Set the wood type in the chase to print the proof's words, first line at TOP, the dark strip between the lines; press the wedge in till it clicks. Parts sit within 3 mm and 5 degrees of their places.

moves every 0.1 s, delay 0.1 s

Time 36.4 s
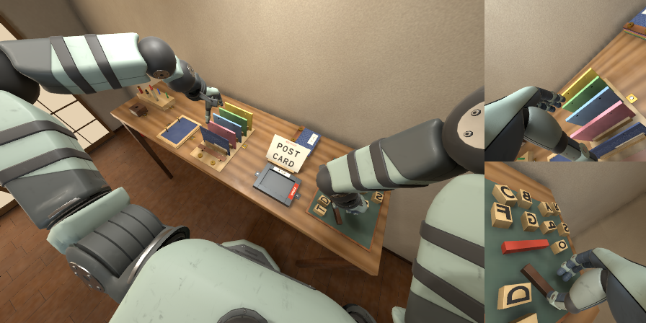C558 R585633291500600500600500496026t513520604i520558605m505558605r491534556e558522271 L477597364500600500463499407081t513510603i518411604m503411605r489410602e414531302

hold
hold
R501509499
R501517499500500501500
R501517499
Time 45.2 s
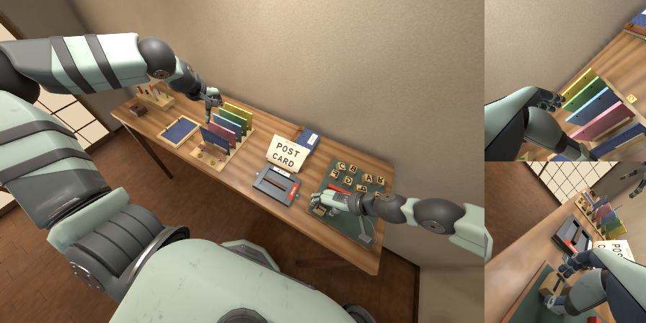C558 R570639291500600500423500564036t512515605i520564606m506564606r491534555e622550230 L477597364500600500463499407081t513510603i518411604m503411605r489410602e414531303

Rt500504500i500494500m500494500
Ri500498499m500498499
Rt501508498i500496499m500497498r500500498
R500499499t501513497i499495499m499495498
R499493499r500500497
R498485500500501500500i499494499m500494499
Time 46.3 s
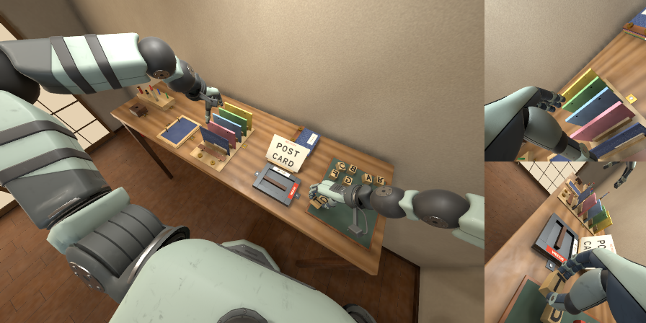C558 R564630297501600500440500580029t512518604i520560606m506560606r491534551e618543235 L477597364499600500463500407081t513510603i518411604m503411605r489410602e413531303

R467498529501534501500r500501498
R469500527501533501500e437480559
R469499526501533501500e433491554
R469499527501533501500r500501499e429497545
R468501529501535501500e424503538
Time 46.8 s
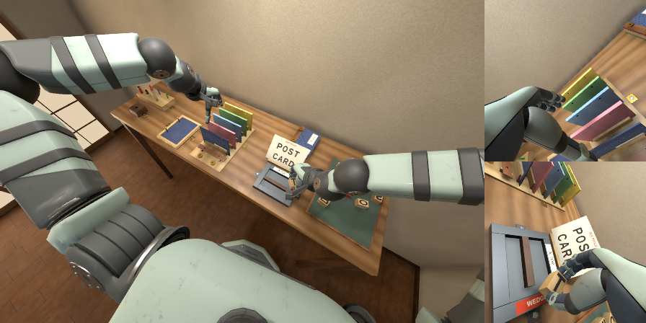C558 R546629314500600501501499600029t512518604i520560606m505560605r491535548e588531267 L477598364500600500463499407081t513510603i518411604m503411605r489410602e414531302

R468502529501536501500e427511530
R474506521501528501500
R484509512501517500500
R494506504500508500500
hold
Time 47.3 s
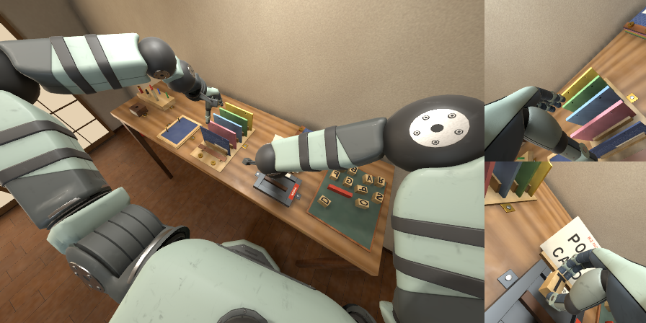C558 R532631327500600502552499585029t512518604i520560606m505560605r491535548e556536280 L477598364500600499463499407081t513510603i518411604m503411605r489410602e415531302

hold
hold
R501506499501499501500
R501512499
R501512499501499501500
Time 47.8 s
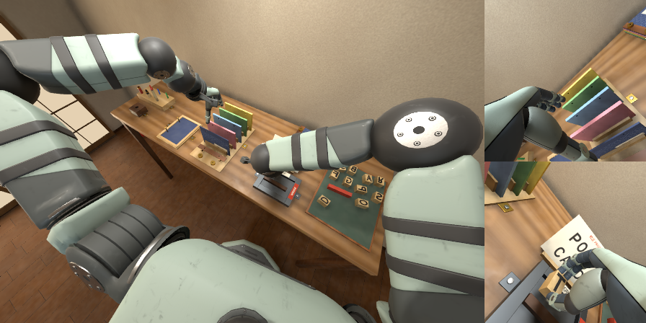C558 R531633327499600502554499584029t512518604i520560606m505560605r491535548e555538282 L477598364500600500463499407081t513510603i518411604m503411605r489410602e414531302

R501510499
R500508498
R499505499
R499502501
R500500502t500509499i500495499m500495499r500501499
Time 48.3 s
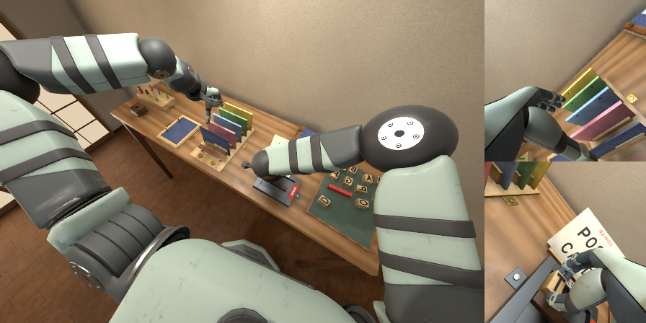C558 R531638327498600503553499585029t512518604i520560606m505560605r491535548e554541283 L477598364500600500463499407081t513510603i518411604m503411605r489410602e414531302

Rt500503500i500498500m500498500r500500499
R500499499t500499500i500501500m500501500r500499500
Rr500499501
Ri500501500m500501500r500500501
Rt500499500i500501500m500501500
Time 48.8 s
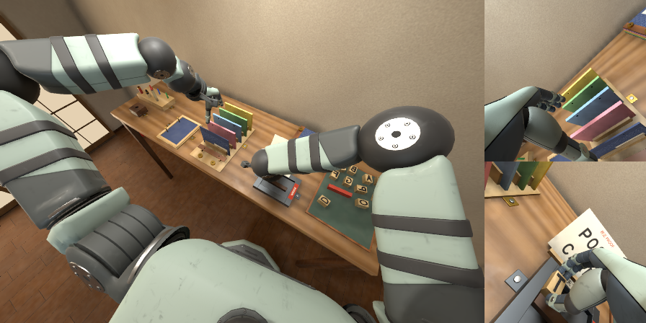C558 R531639328498600503553499585032t512516605i520561606m505561606r491535547e554542283 L477598364500600500463499407081t513510603i518411604m503411605r489410602e414531302

Rt500497500i500503500m500503500
hold
Rt500498500i500503500m500503500r500500501
R501499498t501500500i500501500r500499504
Rr500498505
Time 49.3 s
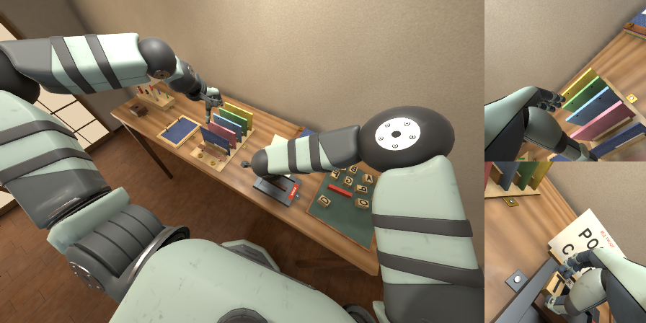C558 R531639328498600503553499585038t512513605i520564606m505564606r491535548e554542283 L477598364500600500463499407081t513510603i518411604m503411605r489410602e414531302

Rr500499505
Rr500500504
hold
hold
R501493499
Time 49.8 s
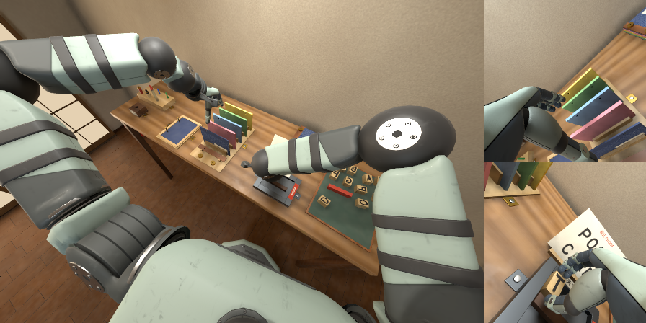C558 R531639328498600503553499585038t513514605i520565606m505565606r491534555e554542283 L477598364500600500463499407081t513510603i518411604m503411605r489410602e414531302

R502487498
R505486497
R511487496t500499500i500501500m500501500
R522485493500501500500t500498500i500502500m500502500
R533483490
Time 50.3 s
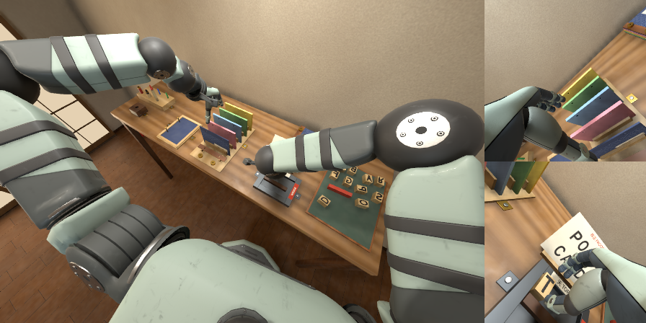C558 R533633327498600503553499585039t513514605i520565606m505565606r491534555e557537281 L477598364500600500463499407081t513510603i518411604m503411605r489410602e414531302

R542488488500501500500t500498500
R548494487e542494485
R550498486499501500500e545498483
R551500485499501499500e543499480
R551499485e542500476
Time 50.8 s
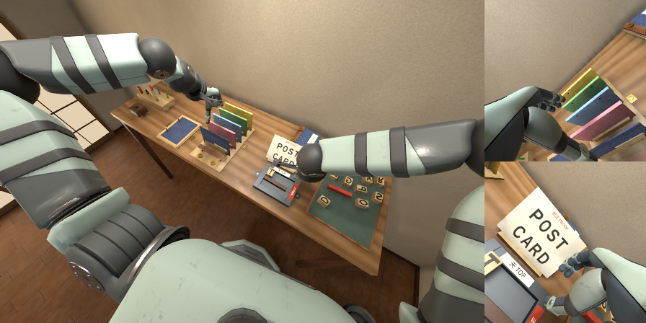C558 R556628321498600502554499584042t513512605i520567606m505567606r491534555e578531273 L477598364500600500463499407081t513510603i518411604m503411605r489410602e414531302

R550499486500501500500e543502472
R550499486e542505469
R551499486499501499500e539506466
R551499486
R550500486500501500500
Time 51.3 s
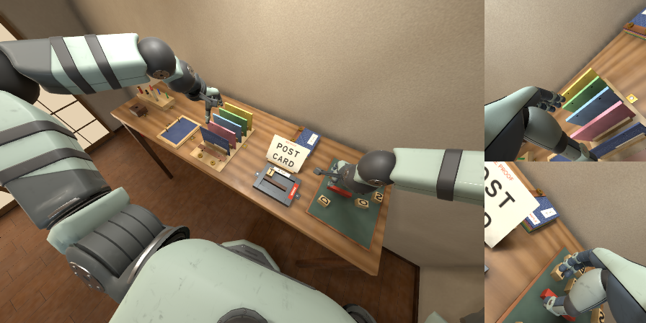C558 R584628314499600501556499583042t513512605i520567606m505567606r491534555e601532256 L477597364500600500463499407081t513510603i518411604m503411605r489410602e413531302

R550499486500501500500
R550499486500501499500
R548500486500501499500
R544501487e517516468
R537502489499501500500e513515476
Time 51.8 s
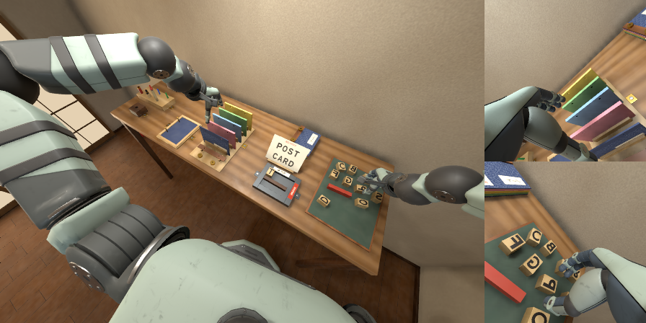C558 R612628307500600501557500582043t513512605i520567606m505567606r491534555e616538234 L477597364500600500463499407081t513510603i518411604m503411605r489410602e413531302

R529503492
R519504495500500499500
R511504496
R505502497
hold
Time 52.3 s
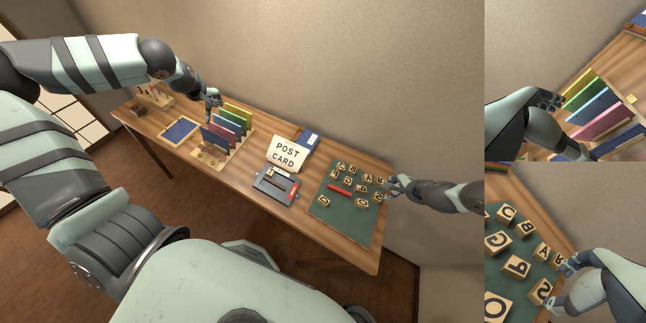C558 R626631303500600500558500582043t513512605i520567606m505567606r491534555e621545224 L477598364500600500463499407081t513510603i518411604m503411605r489410602e413531303

hold
hold
hold
R498499500
hold
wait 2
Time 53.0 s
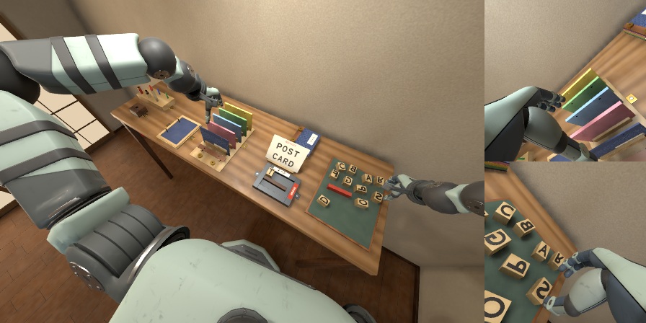C558 R627631303500600500558500582043t513512605i520567606m505567606r491534555e621545224 L477598364500600500463499407081t513510603i518411604m503411605r489410602e413531303

R498508497500502500500
R497516496
R498516497500501500500
R499513498
R500510499
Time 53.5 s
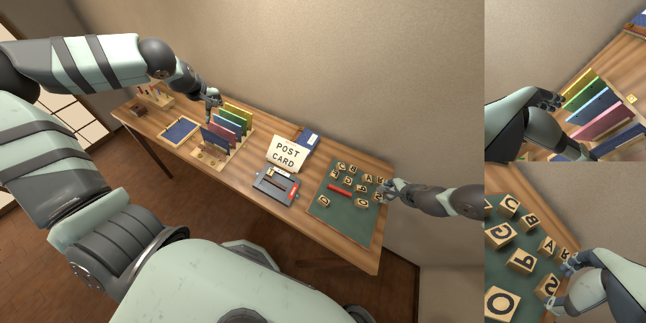C558 R626636302500600500560500580043t513512605i520567606m505567606r491534555e621546226 L477598364500600500463499407081t513510603i518411604m503411605r489410602e413531303

R500506499t500502500i500498500m500497500
R499503499t500506500i500494500m500494500
R499502499t500509500i500491500m500491500
Rt500507500i500494500m500494500
Rt500501500i500496500m500494500
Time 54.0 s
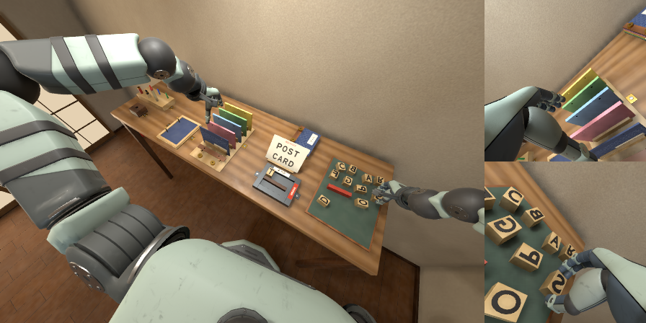C558 R626640302500600500560500580033t513516605i520561606m505562606r491534555e622548228 L477598364500600500463499407081t513510603i518411604m503411605r489410602e413531303

Rt500504499i500497499m500498499
Rt501509498i499495499m500496498r500500498
Rt501513497i499495498m500496497
Rm500495498r500500498
R500495499t501513497i499493498m500494498r500500498
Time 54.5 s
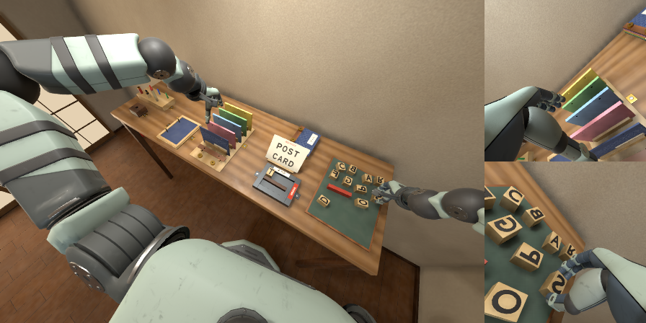C558 R626640302500600500560500580030t513517604i520560605m505560605r491534554e622548228 L477598364500600500463499407081t513510603i518411604m503411605r489410602e413531303

R500488499r500500498
R497482500r500500498
R492480501
R484481503t500512498i500493499r500500498
R475485506
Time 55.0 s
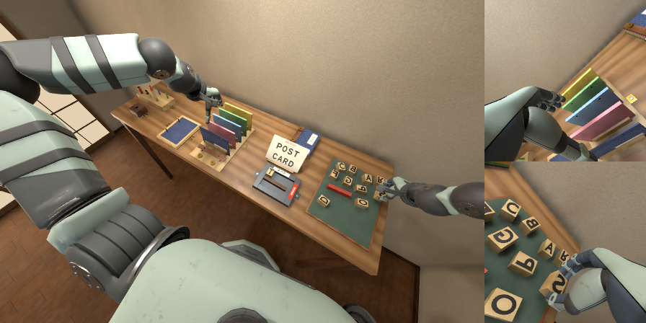C558 R623632302500600500560500580029t513518604i520560605m505560605r491534551e620545226 L477598364500600500463499407081t513510603i518411604m503411605r489410602e413531303

R466490508
R457495510500499500500r500501498e486488531
R453498511
R452499511500499501500
R452500511t502513498r500501498
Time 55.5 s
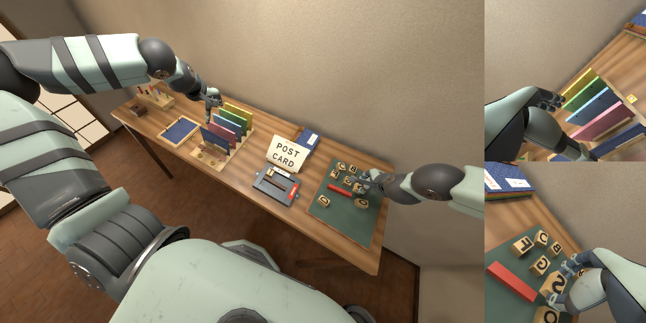C558 R602629308500600500559500581029t512517604i520559605m505560605r491535548e613537240 L477598364500600500463499407081t513510603i518411604m503411605r489410602e413531302

R453500510500499500500
R452499511
R452499511500499500500
R453500510e463499532
R453500510500499501500e463501528
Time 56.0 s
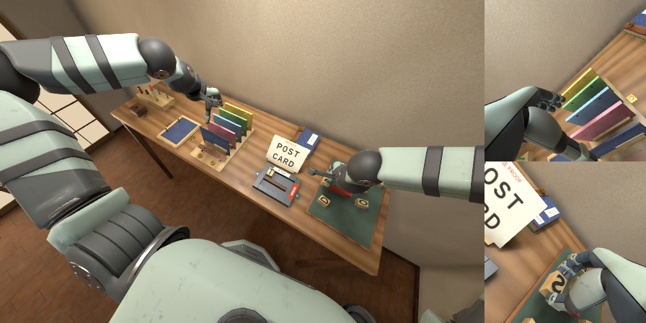C558 R576629314500600500557500582029t513517605i520559605m505560605r491536547e595531261 L477598364500600500463499407081t513510603i518411604m503411605r489410602e414531302

R453499511e462501525
R454499511501499500500e460502523
R455500510e460504520
R456500510500499500500e462505516
R462502508500499500500e467507513
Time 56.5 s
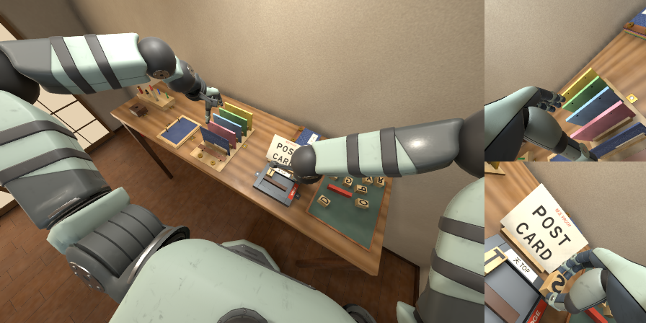C558 R550629321500600500556500583029t513517605i520559605m505560605r491536547e573532275 L477598364500600500463499407081t513510603i518411604m503411605r489410602e414531302

R469504506e473508510
R478505504e480508508
R486506502
R493505501
R498502500
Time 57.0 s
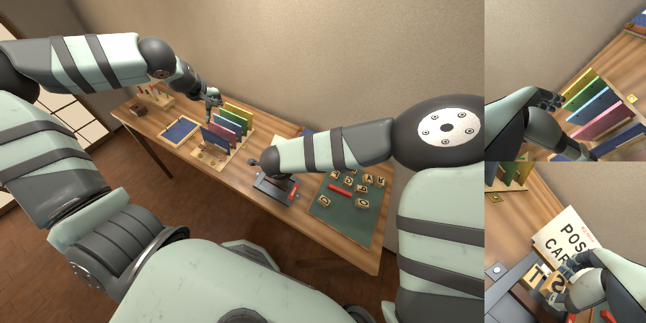C558 R536632324500600500555500583029t513517605i520559605m505560605r491536547e559535280 L477597364500600500463499407081t513510603i518411604m503411605r489410602e414531302

hold
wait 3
R502499499
hold
R502499498
hold
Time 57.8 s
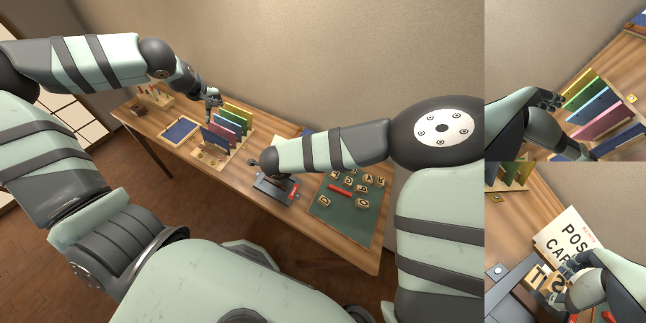C558 R536632324500600500555500583029t513517605i520559605m505560605r491536547e559536280 L477597364500600500463499407081t513510603i518411604m503411605r489410602e414531302

hold
hold
R501506499500499502500
R501513498500499503500
R501513498500500502500
R500510499
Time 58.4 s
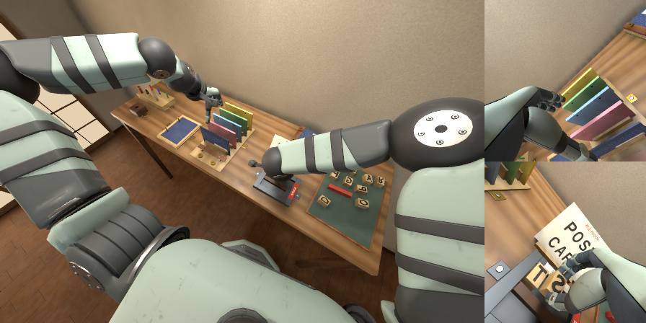C558 R537635324497600500554501584029t513517605i520559605m505560605r491536547e560537281 L477597364500600500463499407081t513510603i518411604m503411605r489410602e414531302

R499507499
R499505499
R500503501
R501501502t501510498i499495499m500496499
Rt500503500i500498500m500499500
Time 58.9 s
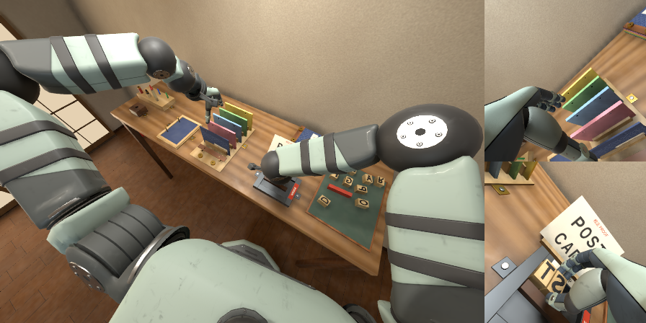C558 R536639325497600500555501584029t513517605i520559605m505560605r491536547e559540282 L477597364500600500463499407081t513510603i518411604m503411605r489410602e414531302

R500499499t500499500i500501500m500501500
hold
Rt500499500i500501500m500501500
Ri500501500m500501500
Rt500497500i500503500m500503500
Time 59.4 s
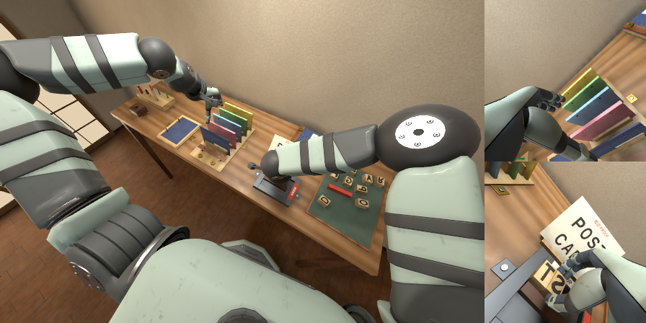C558 R536639325497600500555502584033t513515605i520561606m506561605r491536547e559540282 L477597364500600500463499407081t513510603i518411604m503411605r489410602e414531302

Ri500503500m500503500
R501496498i500503500r500499502
R501490498t500500499r500498505
R502487498501501501500t500501500r500498506
R507487496500504501500t500501500r500499505
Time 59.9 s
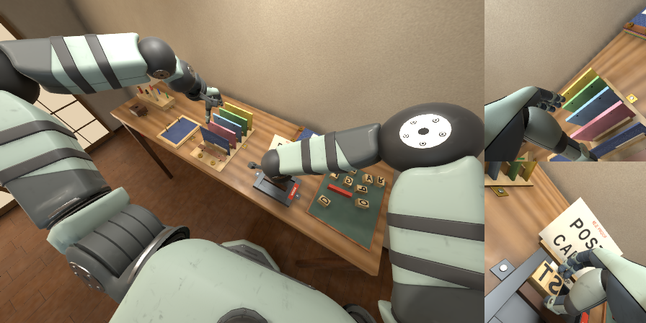C558 R536637325497600500555501584039t513513605i521564606m506564605r491535549e560539282 L477597364500600499463499407081t513510603i518411604m503411605r489410602e414531302

R516487493500508500500t500498500i499502500m500503500r500500504
R529483488500514499500i499503500r500500503
R539483484499520500500
R544490482499523500500i500501500e514488489
R547497480499524499500e512491491
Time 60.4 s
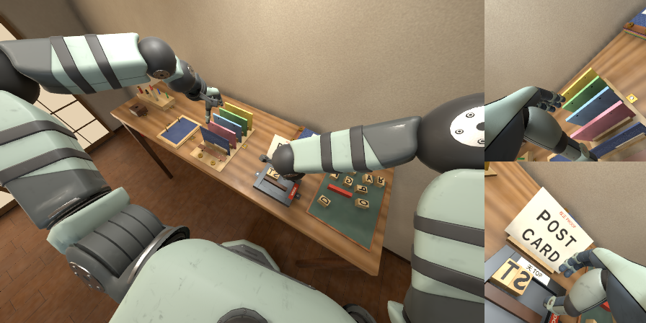C558 R548629320496600501571502570042t512512605i520567606m506567605r491534555e566533277 L477597364500600499463499407081t513510603i518411604m503411605r489410602e414531302

R548499480499525499500e516496493
R548500481499525499500e513494492
R548500481499525499500e513494492
R548499480500525499500
R548499480500524499500e519500492
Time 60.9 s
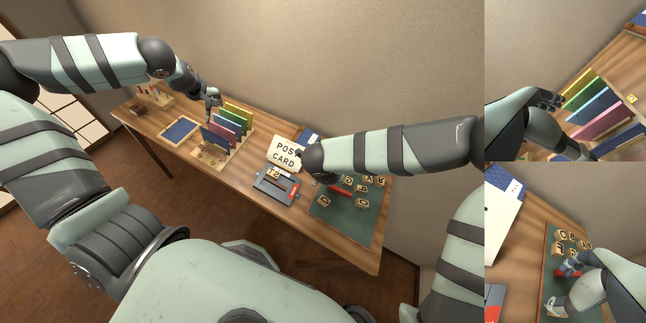C558 R574628310498600501595502530043t513512604i520567606m506567605r491534555e573528272 L477597364500600499463499407081t513510603i518411604m503411605r489410602e414531302

R548500480499524499500e513498492
R547499481499525499500
R544499482499523499500
R538502484499520499500
R530505487500515499500
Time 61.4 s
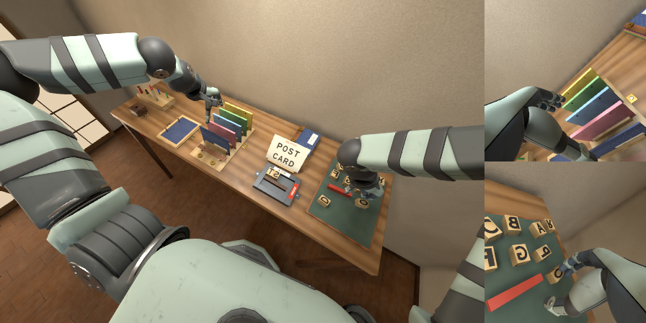C558 R600628300499600500599501483043t513512604i520567606m506567605r491534555e583528267 L477597364500600500463499407081t513510603i518411604m503411605r489410602e414531302

R520506491500510499500
R511505494500506499500
R505502497
R501500499500500500500
hold
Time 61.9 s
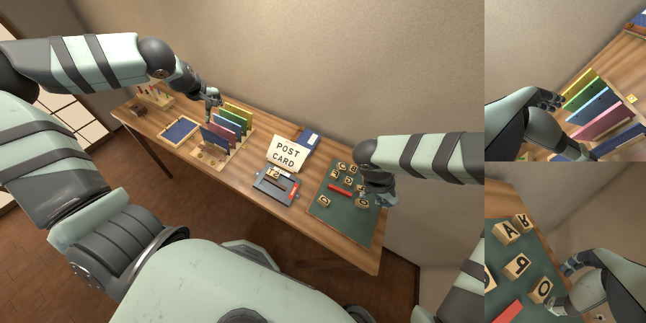C558 R610631296500600500594500466043t513512604i520567606m506567605r491534555e588531267 L477597364500600500463499407081t513510603i518411604m503411605r489410602e414531302

R500499499
R500502499
R499510499
R498515500500500501500
R499515500
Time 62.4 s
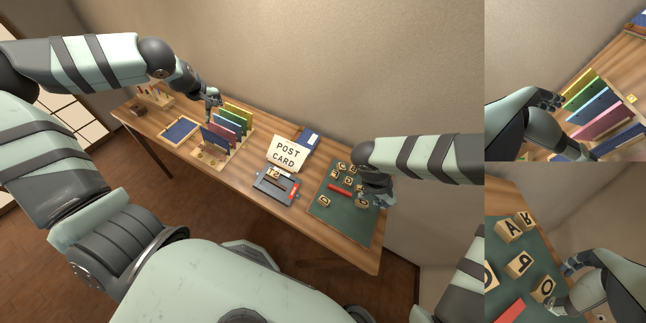C558 R609634296500600500594500466043t513512604i520567606m506567605r491534555e588533268 L477597364500600500463499407081t513510603i518411604m503411605r489410602e414531302

R500512499
R500509498
R500506499t500503500i500497500m500497500
R500503499t500507500i500493500m500493500
R500501499t500510500i500490500m500490500
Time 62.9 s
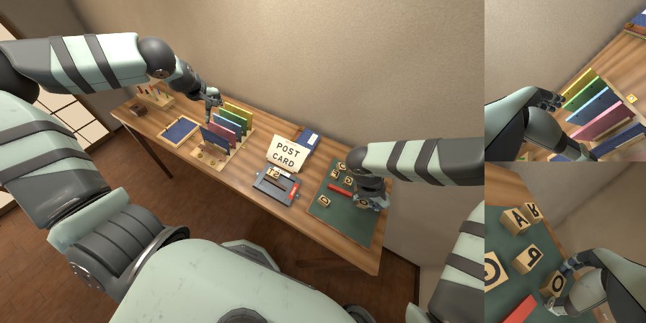C558 R609639296499600500594500466040t513513604i520566606m506566605r491534555e588537271 L477597364500600500463499407081t513510603i518411604m503411605r489410602e414531302

Rt500505500i500494500m500495500
Rt500499500i500499500m500499500
Rt500504499i500498499m499498499
Rt501510498i499496498m499496498r500500498
Rt501513497i499494498m500495498
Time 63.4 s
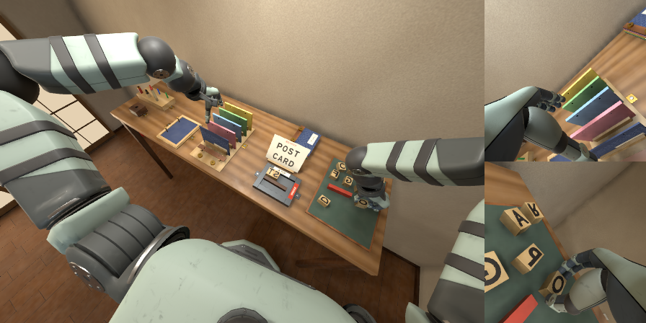C558 R609639296499600500594500466031t512516605i520560605m505560605r491534555e588537271 L477597364500600500463499407081t513510603i518411604m503411605r489410602e414531302

Rt501512498r500500497
R500494498m500495499
R499486499r500500498
R495481501500497500500r500500498
R488480503500493500500
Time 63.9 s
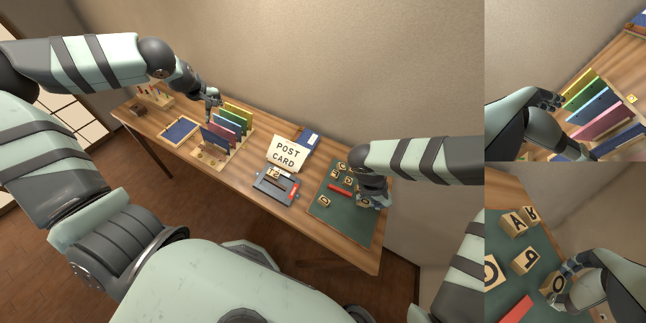C558 R609635296499600500594501467029t513518604i520560605m505560605r491534552e588535269 L477597364500600500463499407081t513510603i518411604m503411605r489410602e413531302

R475482507500486500500r500500498
R463486512500479500500
R455492516501475500500r500501498
R452497517501473500500e477495508
R451500516500472500500
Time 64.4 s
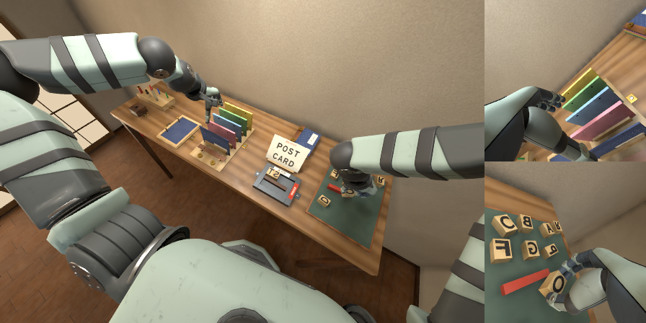C558 R591628303500600500600500502029t513518604i520560605m505560605r491534549e579527269 L477597364500600500463499407081t513510603i518411604m503411605r489410602e414531302

R451501516500472500500r500501498
R451500516500472500500
R452499516500472501500
R452499516500472501500
R452500516501473500500
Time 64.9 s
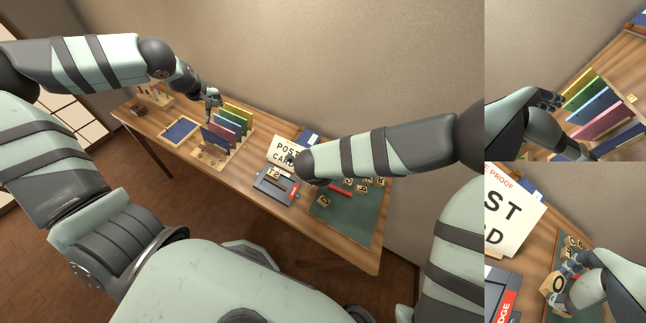C558 R563628313500600500584500554029t513518604i520560605m505560605r491536547e565526272 L477598364500600499463499407081t513510603i518411604m503411605r489410602e414531302

R456502515501475500500
R462504513500478501500e490507506
R472506509500483501500e495508506
R484508505501490500500e495508506
R492506502501495500500
